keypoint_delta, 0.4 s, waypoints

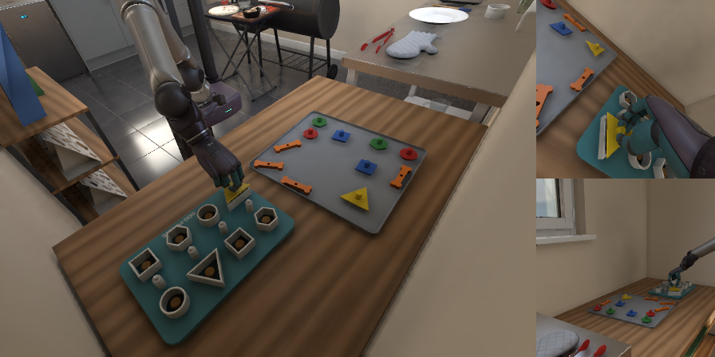R -128 482 451, 0 100 1, 76 0 -65, 8, tips 15 33 124, 24 57 125, 5 54 124, -11 43 56, -22 42 51. Base. Camera 564, -5 72 69, 100 7 0

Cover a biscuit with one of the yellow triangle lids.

R490508500521501498510499508t501510497i499494498m500497498r500500500l501499500 B500500500
